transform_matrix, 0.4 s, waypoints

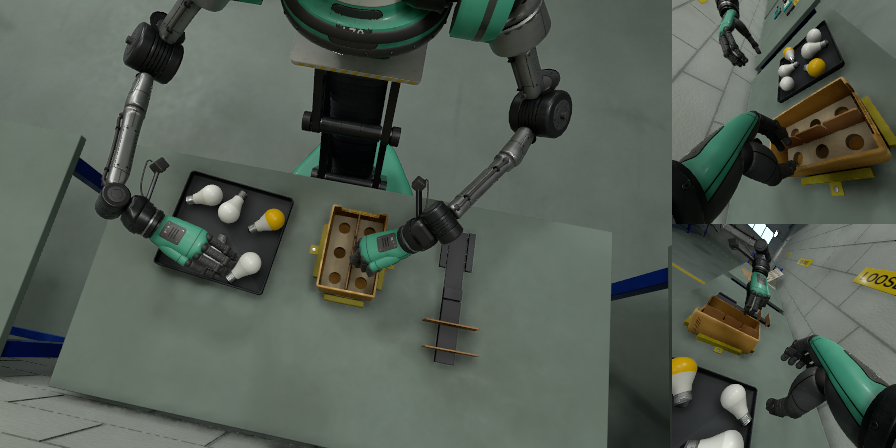R 492 -203 1030, 10 36 -93, 24 89 37, 64, tips 15 7 125, 21 86 126, 4 87 125, -12 87 122, -28 89 109. L 427 113 960, 18 -2 -98, -28 96 -7, 22, tips 15 -28 124, 24 -66 125, 6 -65 126, -10 -40 66, -21 -39 60. Base. Camera 651 85 1941, -28 -6 -96, -20 98 -1
right matrix: -0.965 0.242 0.101 0.492 0.263 0.895 0.361 -0.203 -0.003 0.375 -0.927 1.030; gripper: 0.064; thumb: 0.015 0.007 0.125; index: 0.021 0.086 0.126; middle: 0.004 0.087 0.125; ring: -0.012 0.087 0.122; little: -0.028 0.089 0.109
left matrix: -0.942 -0.284 0.182 0.427 -0.292 0.956 -0.019 0.113 -0.168 -0.070 -0.983 0.960; gripper: 0.022; thumb: 0.015 -0.028 0.124; index: 0.024 -0.066 0.125; middle: 0.006 -0.065 0.126; ring: -0.010 -0.040 0.066; little: -0.021 -0.039 0.060
base: 0.000 0.000 0.000

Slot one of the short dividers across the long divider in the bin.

right matrix: -0.965 0.242 0.102 0.492 0.263 0.895 0.361 -0.204 -0.003 0.375 -0.927 1.030; thumb: 0.015 0.007 0.124; little: -0.028 0.090 0.109
left matrix: -0.703 -0.702 0.118 0.463 -0.704 0.709 0.023 0.192 -0.100 -0.067 -0.993 0.960; ring: -0.010 -0.041 0.065; little: -0.021 -0.039 0.059
